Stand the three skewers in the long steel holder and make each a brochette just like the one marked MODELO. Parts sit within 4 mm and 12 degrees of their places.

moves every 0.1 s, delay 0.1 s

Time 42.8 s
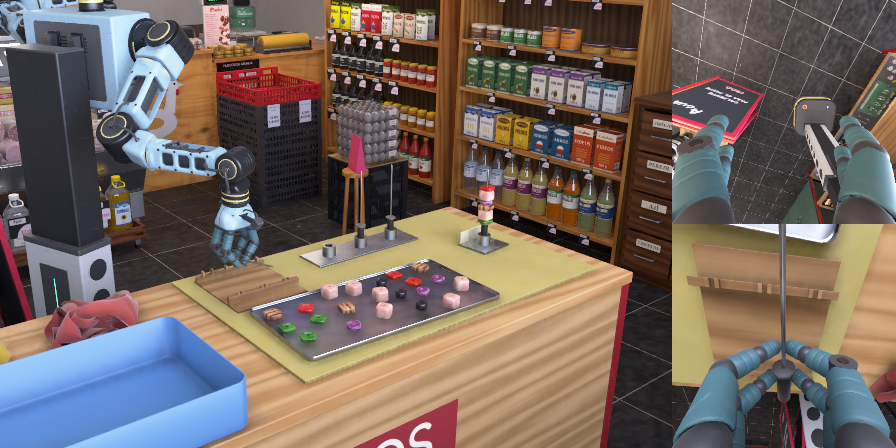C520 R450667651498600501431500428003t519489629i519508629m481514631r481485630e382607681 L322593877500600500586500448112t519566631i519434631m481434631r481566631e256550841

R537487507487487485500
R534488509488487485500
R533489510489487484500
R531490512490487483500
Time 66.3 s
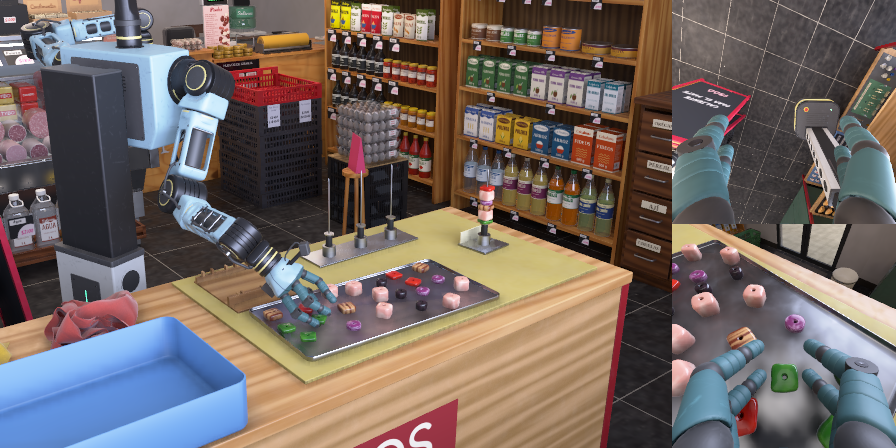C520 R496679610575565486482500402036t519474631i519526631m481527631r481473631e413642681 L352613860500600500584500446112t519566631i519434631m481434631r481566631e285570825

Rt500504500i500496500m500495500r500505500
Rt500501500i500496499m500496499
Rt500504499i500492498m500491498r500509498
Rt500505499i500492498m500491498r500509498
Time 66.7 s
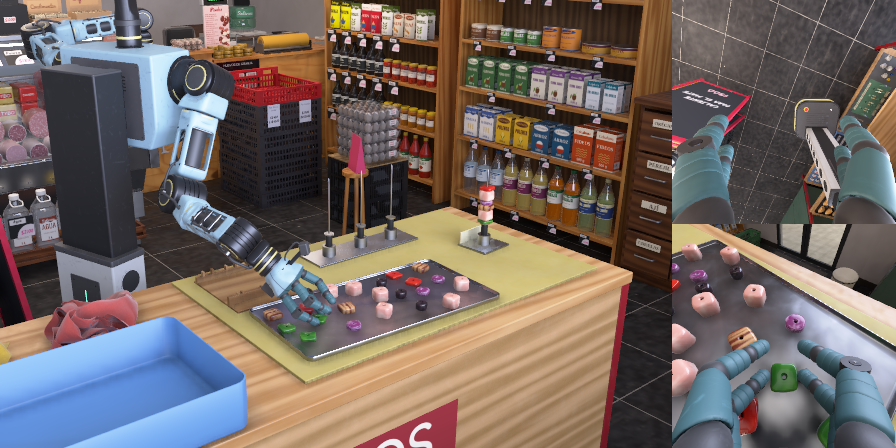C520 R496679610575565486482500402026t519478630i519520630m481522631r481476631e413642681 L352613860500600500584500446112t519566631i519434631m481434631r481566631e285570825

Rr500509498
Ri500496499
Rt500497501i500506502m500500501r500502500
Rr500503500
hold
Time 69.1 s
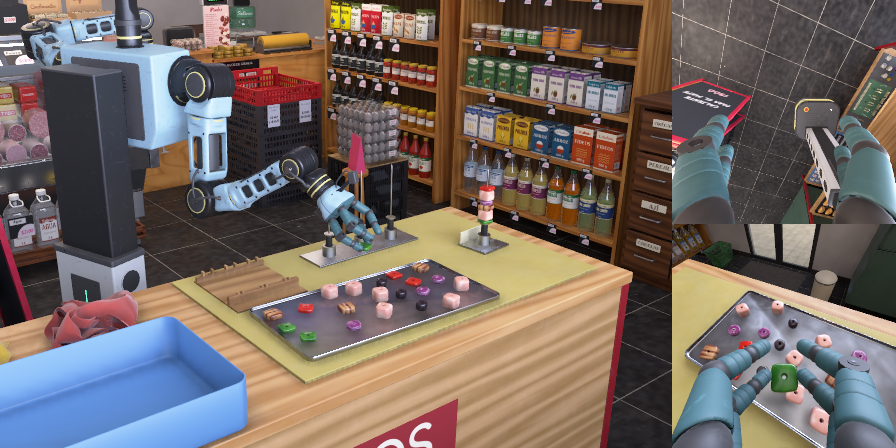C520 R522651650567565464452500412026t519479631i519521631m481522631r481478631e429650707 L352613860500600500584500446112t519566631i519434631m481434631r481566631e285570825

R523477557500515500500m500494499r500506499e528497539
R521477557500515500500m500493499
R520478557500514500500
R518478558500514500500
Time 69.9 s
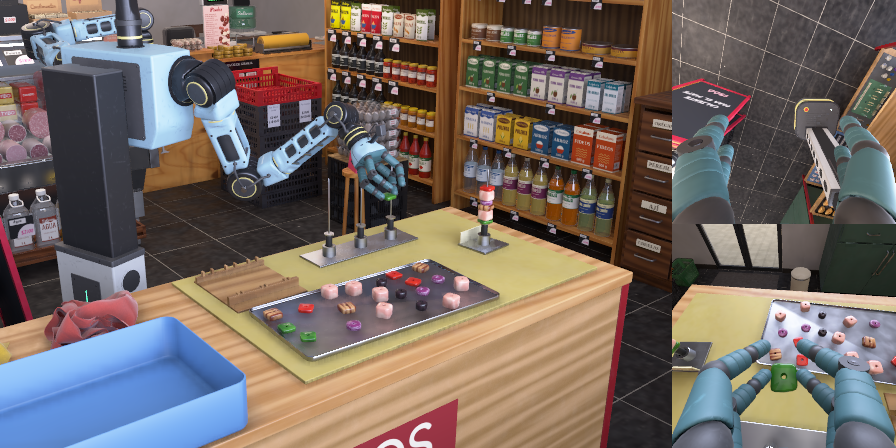C520 R535636692550565443425500433026t519479631i519521631m481522631r481478631e446643733 L352613860500600500584500446112t519566631i519434631m481434631r481566631e285570825

R509480561500512500500
R507481561500511500500
R504483560500509500500
R502486551500507499500
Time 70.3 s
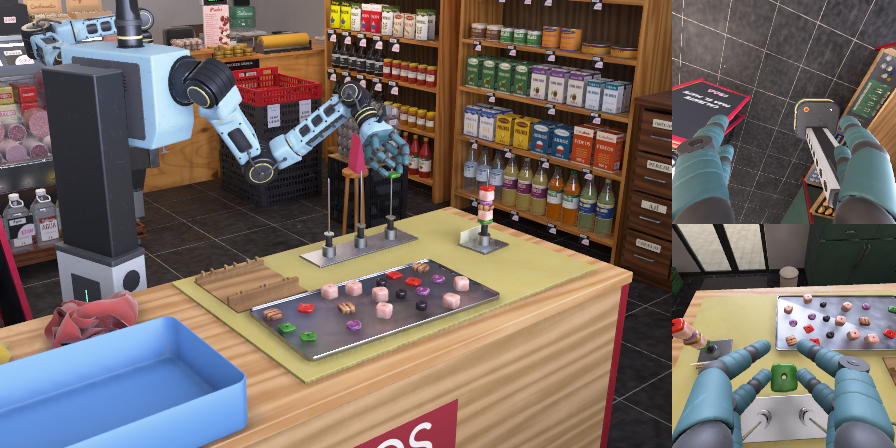C520 R538629713542565436417500445026t519479631i519521631m481522631r481478631e452635744 L352613860500600500584500446112t519566631i519434631m481434631r481566631e285570825

R500491538500505499500r500508498
R500496523
R500499511
Rm500492498
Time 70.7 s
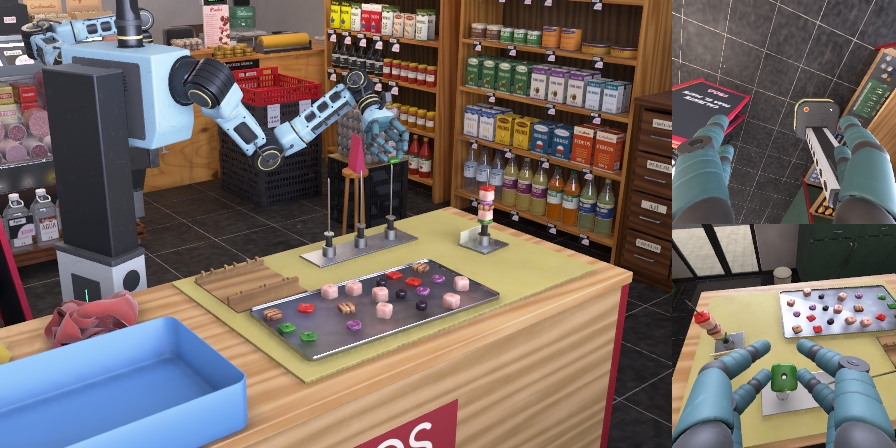C520 R538626726538564434413500450026t519479631i519521631m481522631r481478631e453631749 L352613860500600500584500446112t519566631i519434631m481434631r481566631e285570825

R500500500r500509498
hold
Rm500492497
hold
Rr500509497
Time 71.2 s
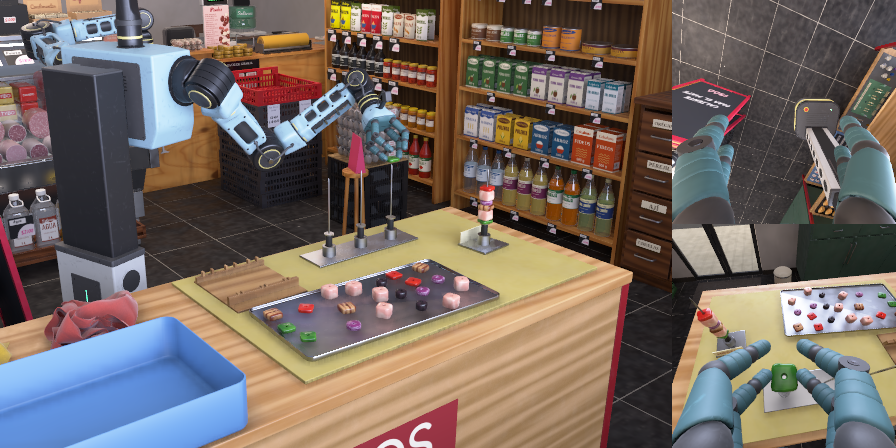C520 R538626727539564434414500450026t519479631i519521631m481522631r481479631e453631749 L352613860500600500584500446112t519566631i519434631m481434631r481566631e285570825

hold
hold
R499500498m500491497
hold
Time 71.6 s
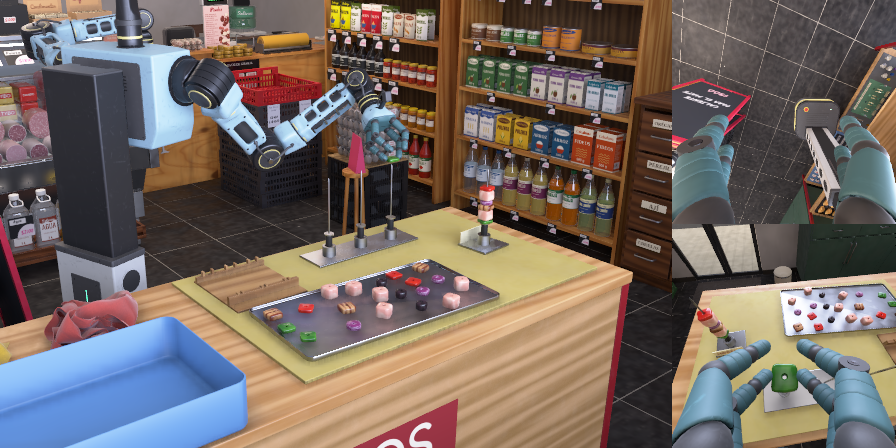C520 R538626727539565434414500450026t519479631i519521631m481522631r481479631e453631749 L352613860500600500584500446112t519566631i519434631m481434631r481566631e285570825

hold
R500500498
Rm500490498
hold
hold
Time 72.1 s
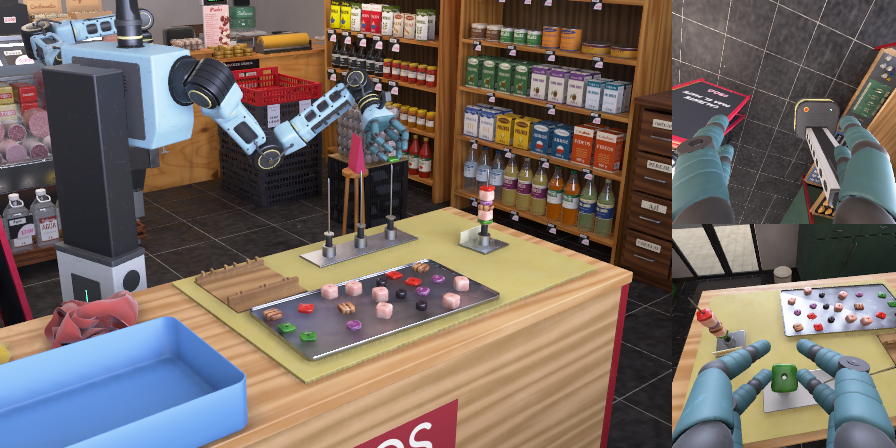C520 R538626727539565434414500450026t519479631i519521631m481522631r481479631e453631749 L352613860500600500584500446112t519566631i519434631m481434631r481566631e285570825

R501505499500501501500
R501512500
R501517500
R501520500
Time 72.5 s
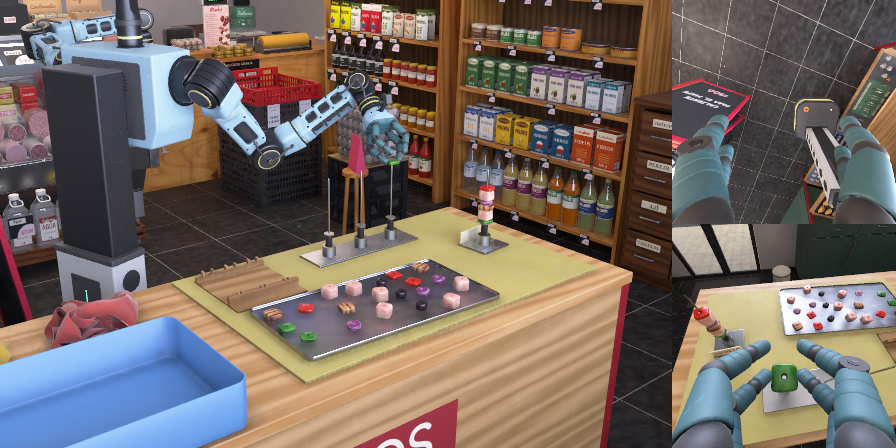C520 R538629727537565434413500450026t519479631i519521631m481522631r481479631e453632749 L352613860500600500584500446112t519566631i519434631m481434631r481566631e285570825

R500528499
R499538499m500490497
R499549499
R499557499m500489497
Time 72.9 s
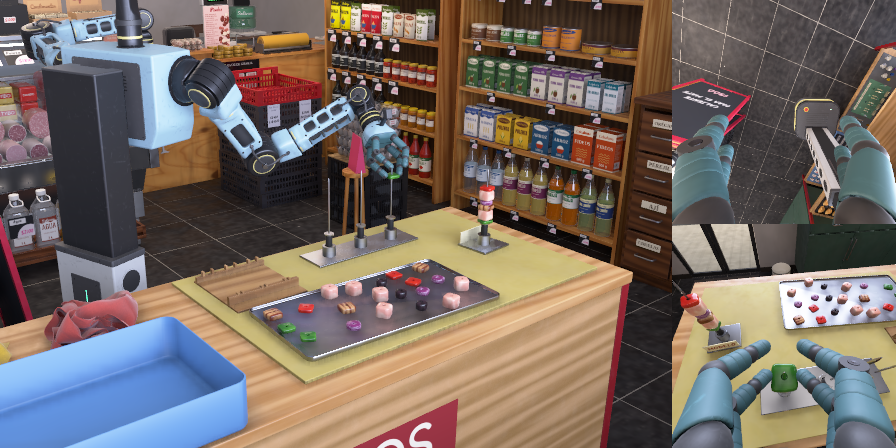C520 R538641727537565433413499451026t519479631i519521631m481522631r481479631e449635746 L352613860500600500584500446112t519566631i519434631m481434631r481566631e285570825

R499559499
R499555499
R499543499
R499530499
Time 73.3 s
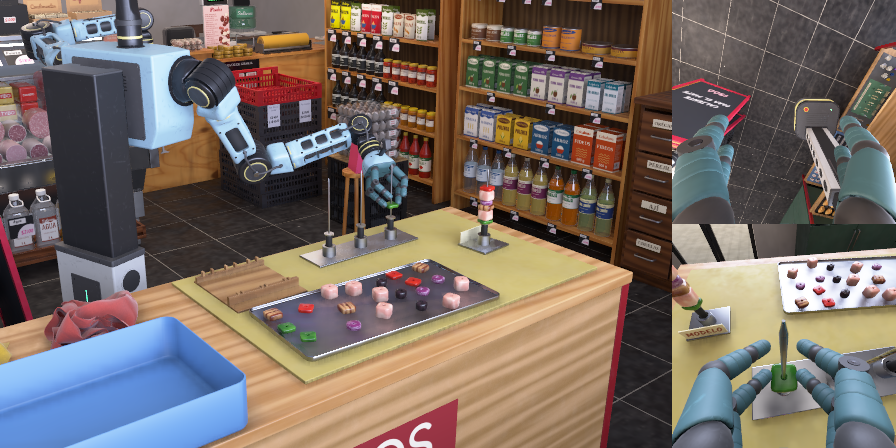C520 R538661727537565433413499451026t519479631i519521631m481521631r481478631e445639743 L352613860500600500584500446112t519566631i519434631m481434631r481566631e285570825

R499516499
Rr500510497
hold
hold
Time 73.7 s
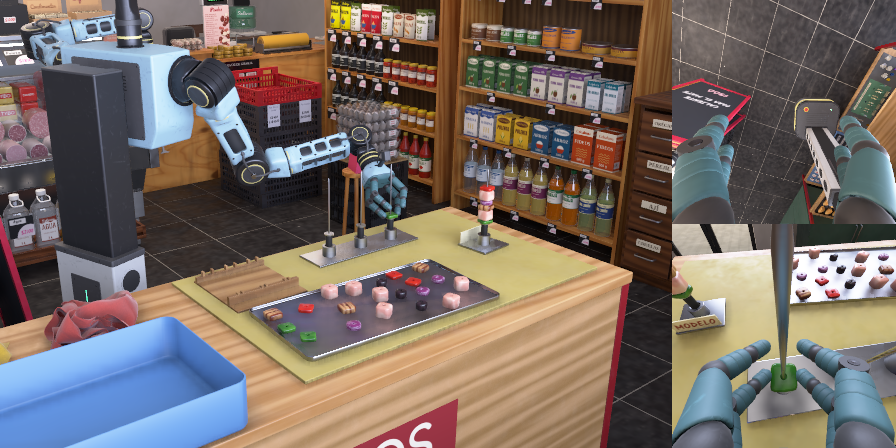C520 R538664727538565434413500451026t519479631i519521631m481521631r481478631e445639742 L352613860500600500584500446112t519566631i519434631m481434631r481566631e285570825

hold
Rt500493500i500507500m500498498r500503498
Rm500499498r500501498
Rm500500498r500500499
Rm500501499r500500499
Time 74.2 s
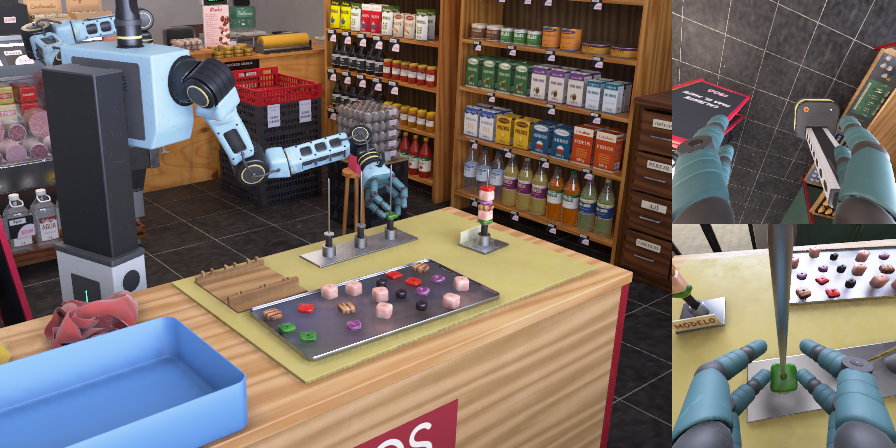C520 R538665727537565434413500450037t519473631i519526631m481522630r481477630e445639742 L352613860500600500584500446112t519566631i519434631m481434631r481566631e285570825

Rm500502500r500499500
Rm500502500r500499500
R500494498m500503501r500498501
R500485498m500504501r500496501
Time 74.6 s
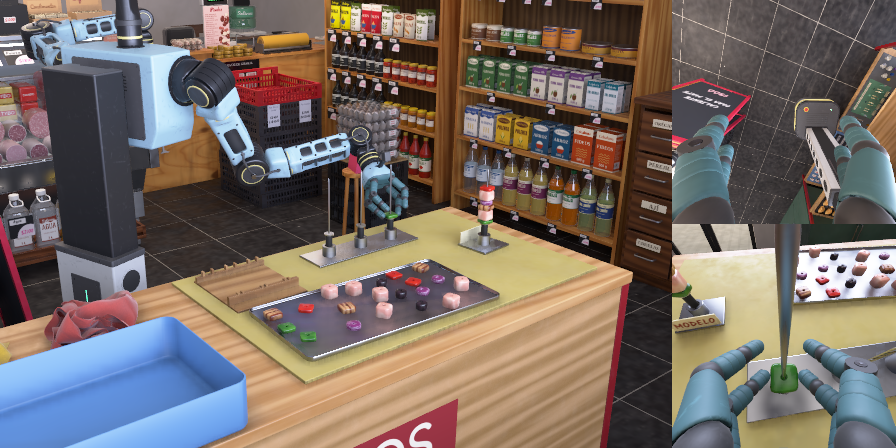C520 R538664727537565434413499450040t519472631i519528631m481524630r481476630e445639742 L352613860500600500584500446112t519566631i519434631m481434631r481566631e285570825

R500470499
R500455499e509494506
R501444499
R501438499
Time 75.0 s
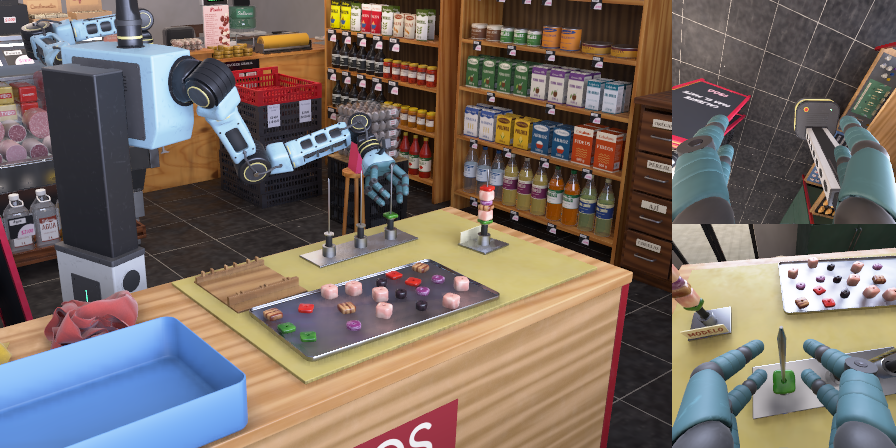C520 R538651727538565434413500450040t519472631i519528631m481527631r481473631e447637744 L352613860500600500584500446112t519566631i519434631m481434631r481566631e285570825

R501440497
R501447493500499500500
R502457482
R505467467500498501500
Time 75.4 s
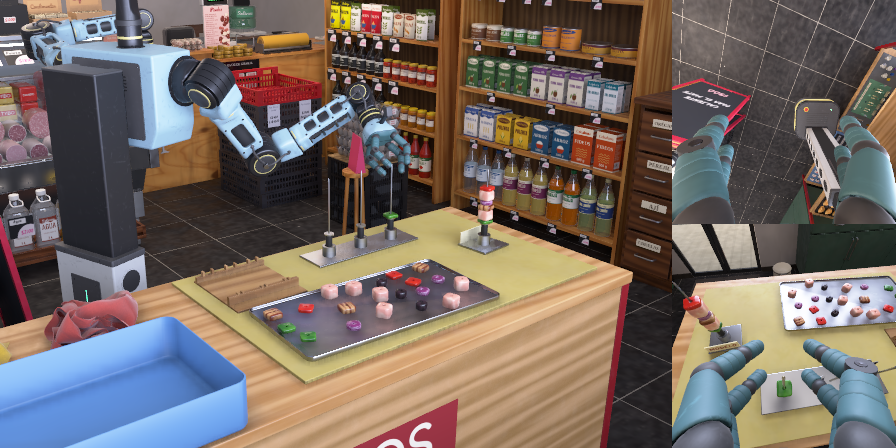C520 R539632725538565435414500449040t519472631i519528631m481527631r481473631e452633747 L352613860500600500584500446112t519566631i519434631m481434631r481566631e285570825

R508475452500497501500
R510481442501496501500
R511486437501495500500
R512490435501494500500
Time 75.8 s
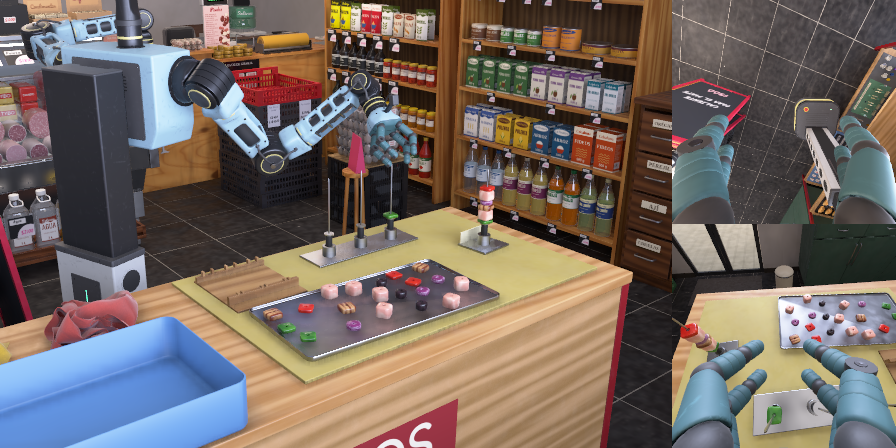C520 R542624707540567437416499446040t519472631i519528631m481527631r481472631e458633743 L352613860500600500584500446112t519566631i519434631m481434631r481566631e285570825

R513493435501494500500e520502474
R514497435501494501500e521500472
R515500435501494501500e520499471
R516504435502493501500e519497471
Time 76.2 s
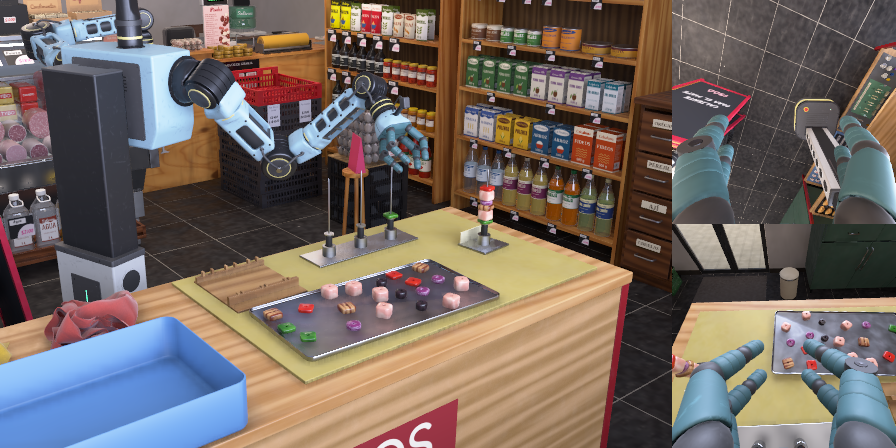C520 R547623685544568441420499440040t519472631i519528631m481527631r481472631e466633733 L352613860500600500584500446112t519566631i519434631m481434631r481566631e285570825

R516507436502493501500e518497470
R516511437501493500500
R516515438501493500500
R517519439501493501500
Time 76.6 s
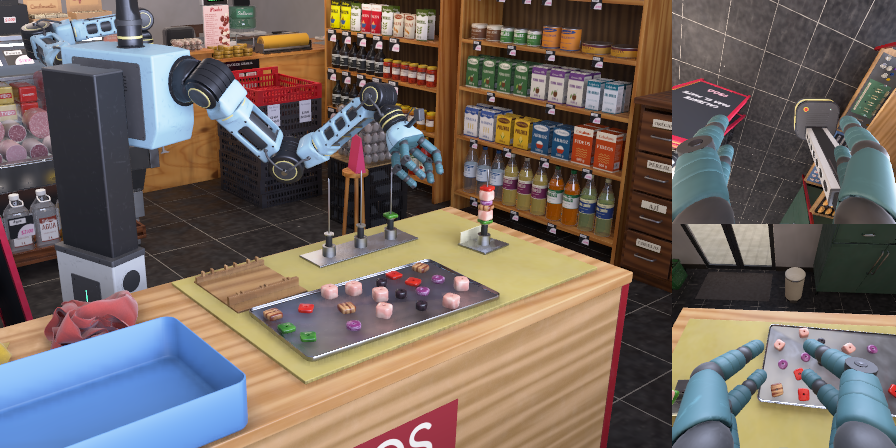C520 R554626664547570446426499433040t519472631i519528631m481527631r481472631e472631723 L352613860500600500584500446112t519566631i519434631m481434631r481566631e285570825

R517523441502493501500
R517528443502493501500
R517533446502494501500
R516539449501494501500
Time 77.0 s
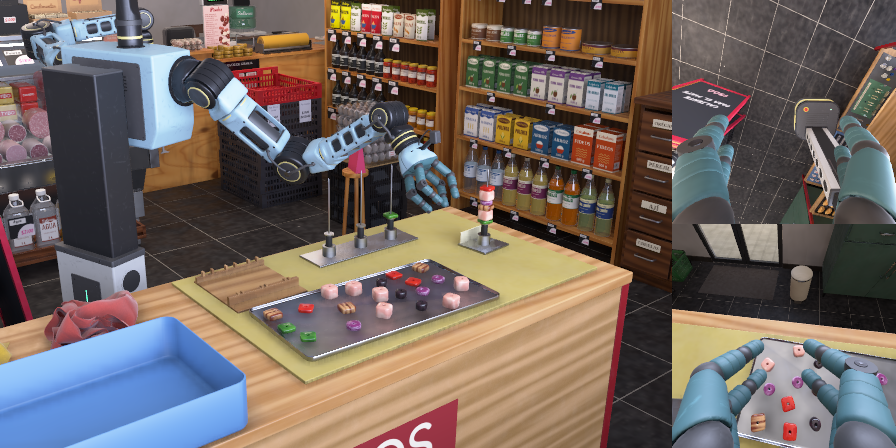C520 R560635644550572452431499427040t519472631i519528631m481527631r481472631e477628711 L352613860500600500584500446112t519566631i519434631m481434631r481566631e285570825

R515545455501494500500
R513550461501494500500
R510554469501495500500e497499471
R507557477501496501500
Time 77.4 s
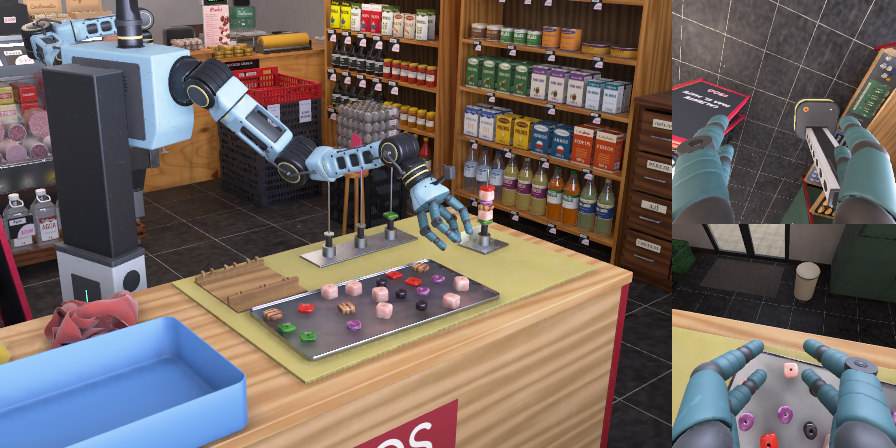C520 R566652629552573456436499423040t519472631i519528631m481527631r481472631e479626700 L352613860500600500584500446112t519566631i519434631m481434631r481566631e285570825

R504552486501497500500
R501542493500498500500
R499528498
hold
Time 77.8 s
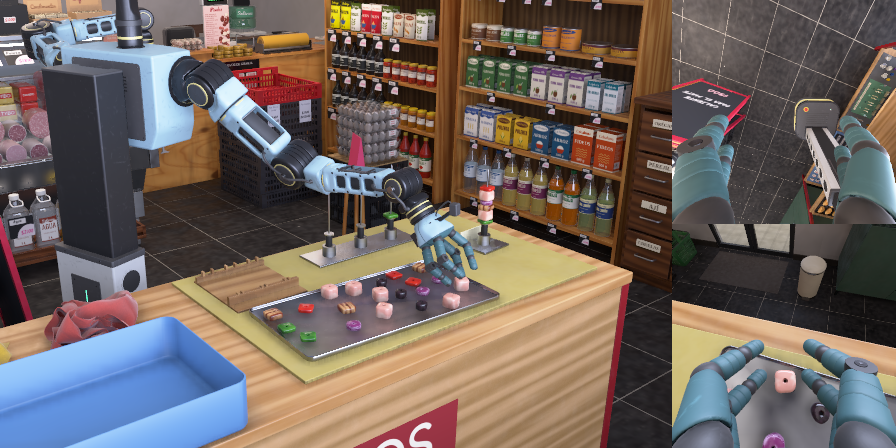C520 R567667626553573458439499421040t519472631i519528631m481527631r481472631e477626695 L352613860500600500584500446112t519566631i519434631m481434631r481566631e285570825

R499505500
hold
hold
hold
hold
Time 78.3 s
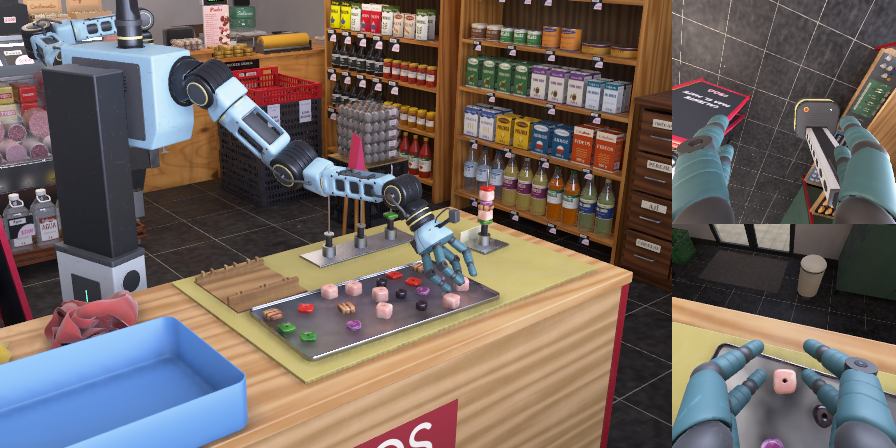C520 R567669626553573458439499421040t519472631i519528631m481527631r481472631e477626695 L352613860500600500584500446112t519566631i519434631m481434631r481566631e285570825

hold
R498499501
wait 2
R499499500
R499499500
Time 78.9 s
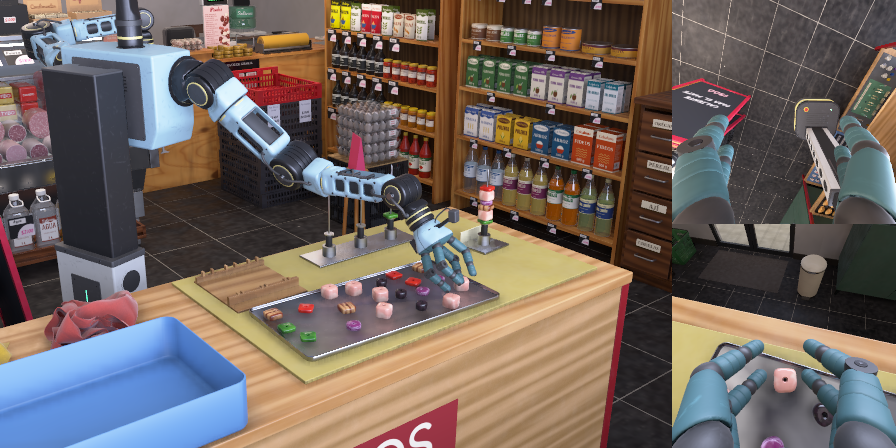C520 R567668626553573458439499421040t519472631i519528631m481527631r481472631e477627695 L352613860500600500584500446112t519566631i519434631m481434631r481566631e285570825

hold
R499501500
R497509500501499500500
R496518500
R496522500
R497521499
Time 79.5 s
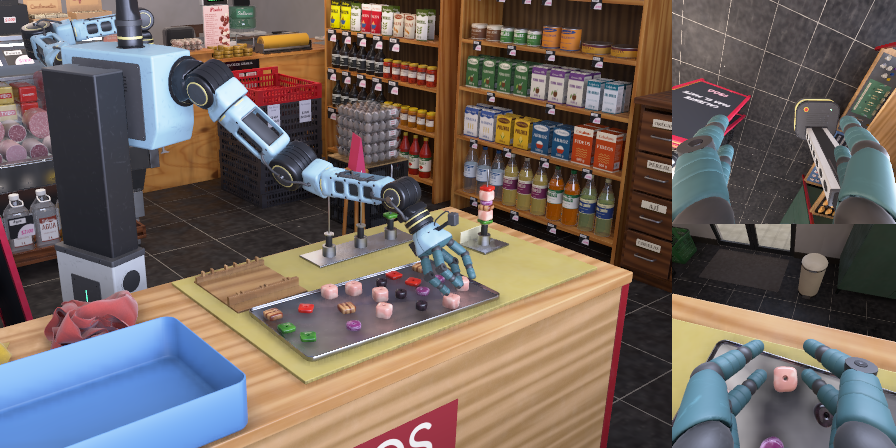C520 R567672626554574459439500420040t519472631i519528631m481527631r481472631e476627695 L352613860500600500584500446112t519566631i519434631m481434631r481566631e285570825

R498514499
hold
hold
hold
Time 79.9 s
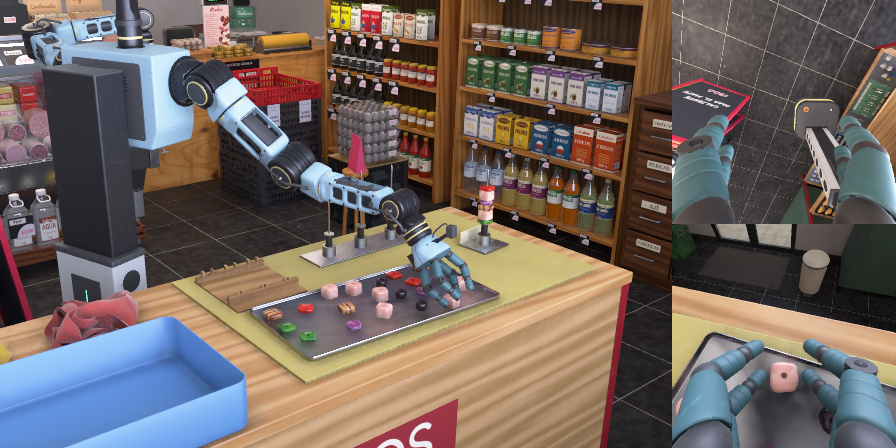C520 R566677626554574459439500420040t519472631i519528631m481527631r481472631e476627694 L352613860500600500584500446112t519566631i519434631m481434631r481566631e285570825

R499499500t500504500i500495500m500496500r500505500
hold
Rt500504500i500495500m500496500
Rt500504500i500496500m500496500r500503500
Ri500495498m500496499r500505499
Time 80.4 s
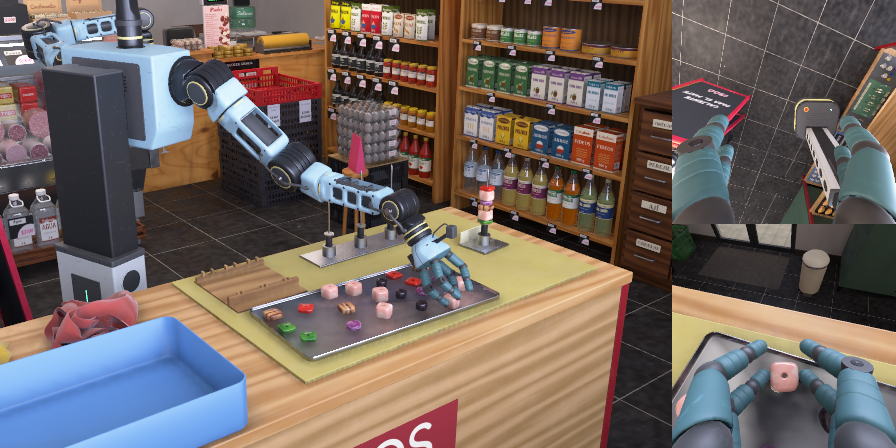C520 R566677626554574459439500420031t519476631i519523631m481524631r481477631e476627694 L352613860500600500584500446112t519566631i519434631m481434631r481566631e285570825

Rt500504499i500492497m500493498r500508498
Ri500493498
Rt500504499i500494499m500492498r500509498
R499498499
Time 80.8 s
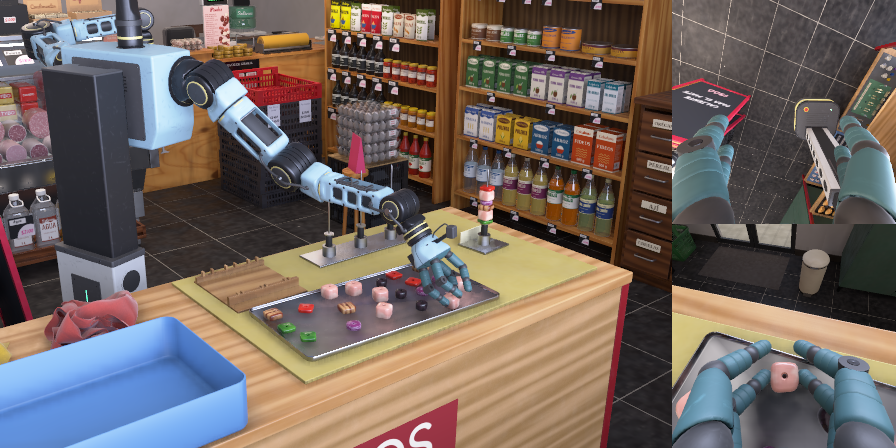C520 R566677626554574459439500420019t519480630i519516629m481522630r481478631e476627694 L352613860500600500584500446112t519566631i519434631m481434631r481566631e285570825

R499489499
R499478500t500497501i500507502m500498501r500500501
R498462501
R495449503t500497501
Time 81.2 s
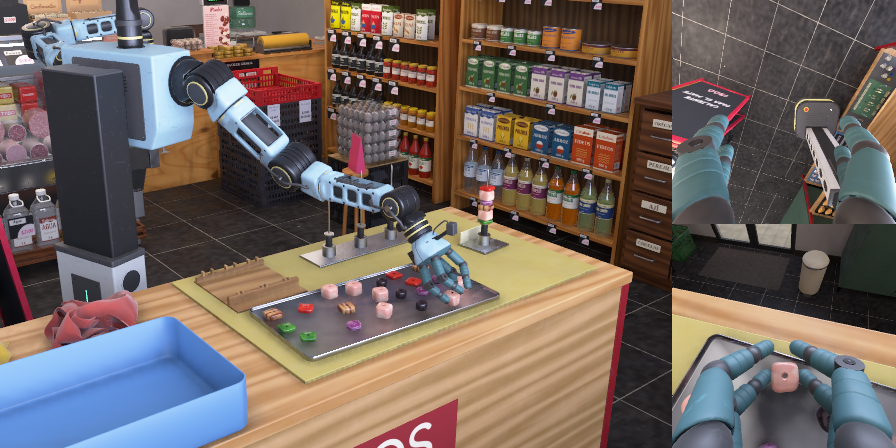C520 R566673626554574459439500420019t519481630i519516630m481523631r481478631e476627695 L352613860500600500584500446112t519566631i519434631m481434631r481566631e285570825

R491441507m500497500
R487438512r500502499
R483440518r500503499
R479443523m500497499
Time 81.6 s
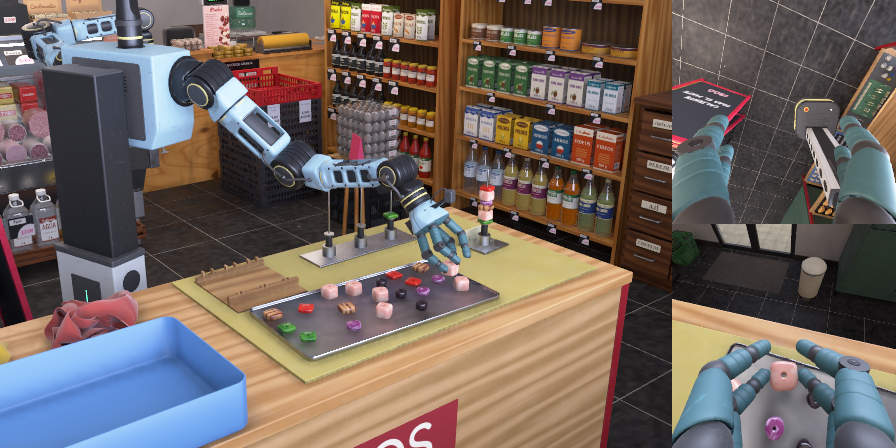C520 R564653629554574459439500420025t519479631i519520631m481522632r481477632e477628701 L352613860500600500584500446112t519566631i519434631m481434631r481566631e285570825

R476447530500501500500m500496499r500504499e496506520
R474451535
R473456540500502500500
R472461544m500496499r500505498
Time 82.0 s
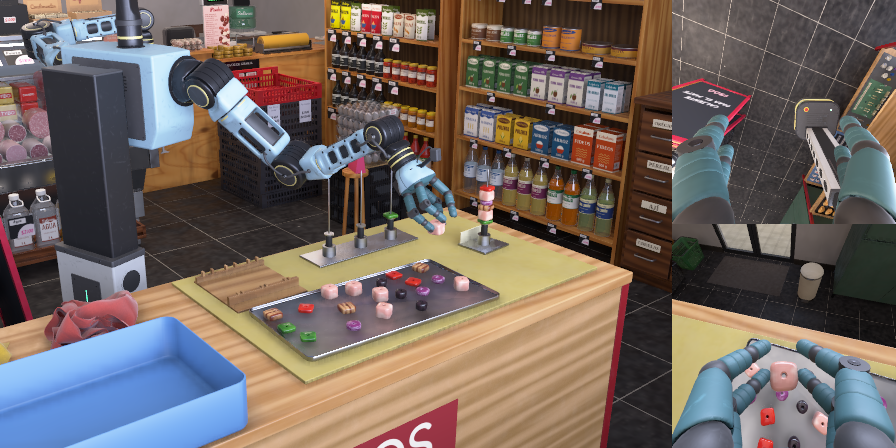C520 R555635640554573458439500421025t519479631i519520631m481522632r481477632e475630709 L352613860500600500584500446112t519566631i519434631m481434631r481566631e285570825

R473466549501502500500
R473471552501502500500
R475476555501503501500m500495498e488507526
R477480557r500505499e486508525
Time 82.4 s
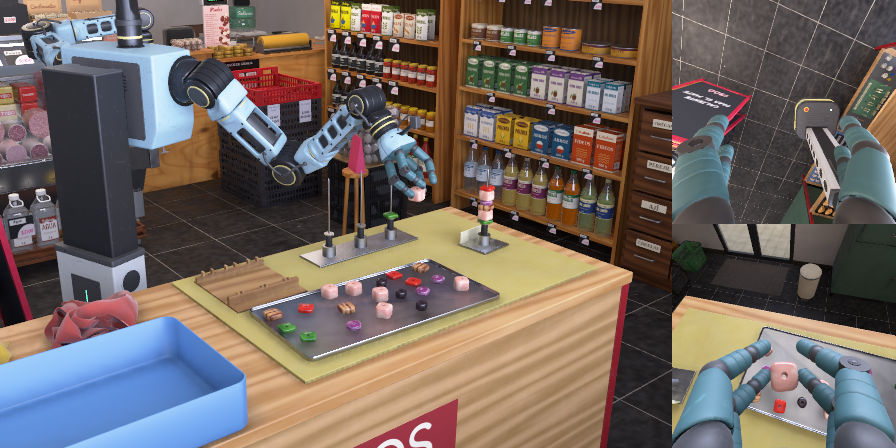C520 R546623657553573457437500422025t519479631i519520631m481522632r481478631e472633719 L352613860500600500584500446112t519566631i519434631m481434631r481566631e285570825

R480485560500503501500e485507525
R482488561e484506527
R485492563501502500500m500494499r500506499e483501535
R488496564501502500500e481494549
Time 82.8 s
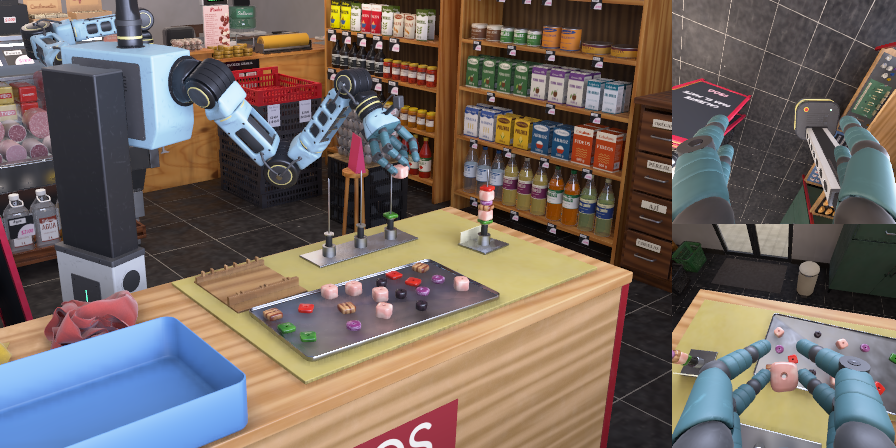C520 R539618678552573455435500424025t519479631i519520631m481522631r481478631e466635728 L352613860500600500584500446112t519566631i519434631m481434631r481566631e285570825

R492499565501503501500e478490553
R495501565
R498504565500502501500m500494498
R501507563500502500500
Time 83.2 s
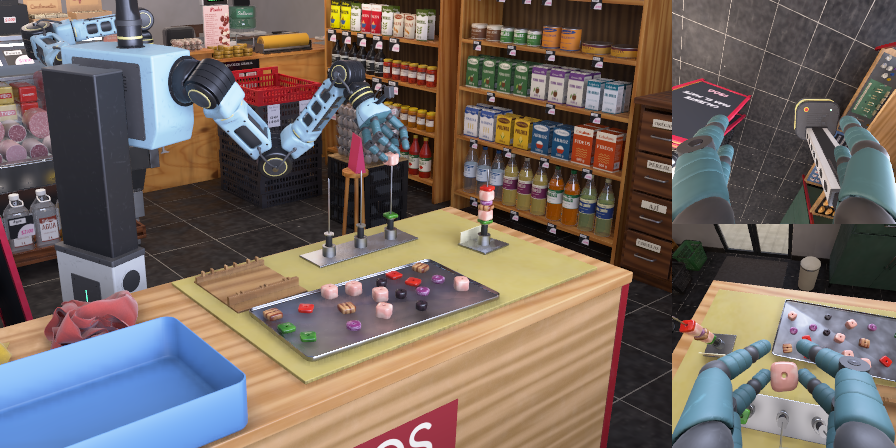C520 R536617700550573454432500426025t519479631i519520631m481522631r481478631e458632744 L352613860500600500584500446112t519566631i519434631m481434631r481566631e285570825

R505511561m500493498r500507498
R507513556
R507513544501501500500
R506511529
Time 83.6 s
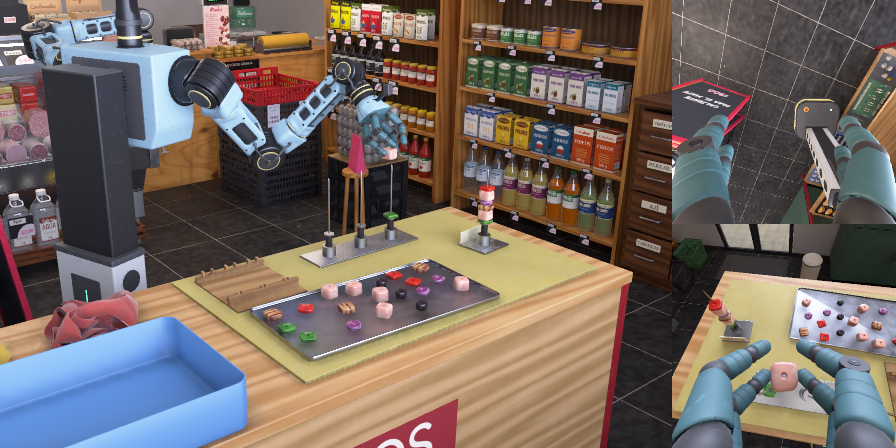C520 R537621721549573453431499428025t519479631i519520631m481522631r481478631e452631750 L352613860500600500584500446112t519566631i519434631m481434631r481566631e285570825

R504508515
hold
Rm500493498r500508498
R500500499
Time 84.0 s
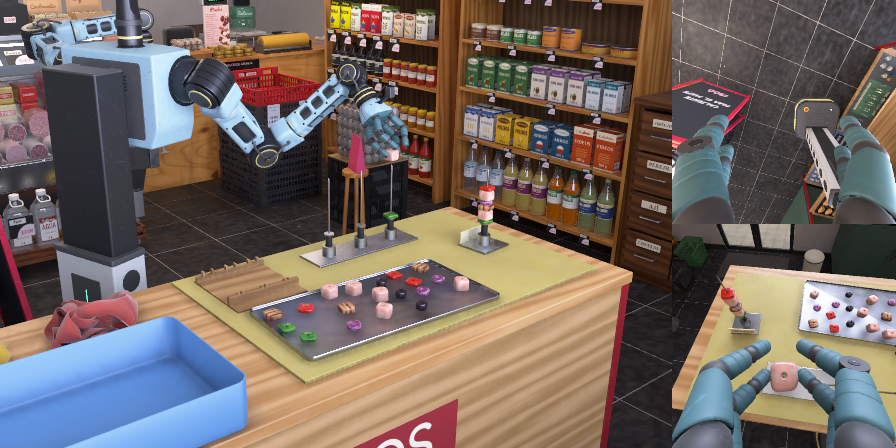C520 R538624727549573453430500428025t519479631i519520631m481522631r481478631e452630751 L352613860500600500584500446112t519566631i519434631m481434631r481566631e285570825

hold
Rm500492498
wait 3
R500500498r500508498
R500500497
hold
R500500498r500509498
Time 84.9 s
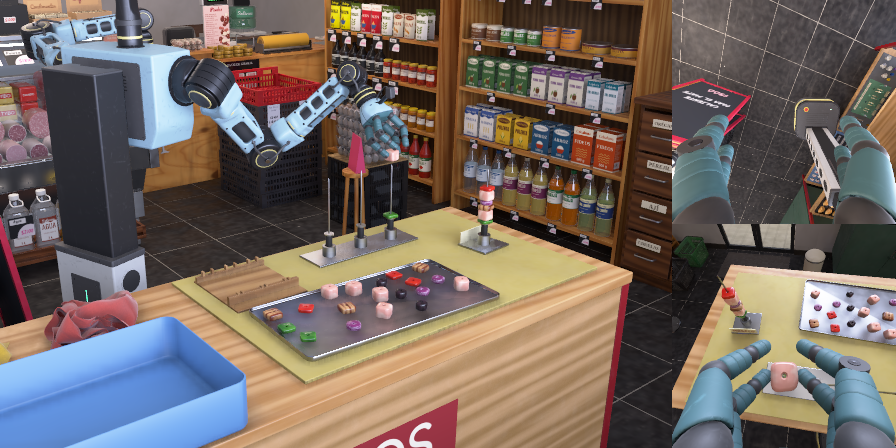C520 R539624727549574453430500428025t519479631i519520631m481522631r481478631e452630751 L352613860500600500584500446112t519566631i519434631m481434631r481566631e285570825

Rm500491498
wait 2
R500506499
R500512499500501500500
R500517499
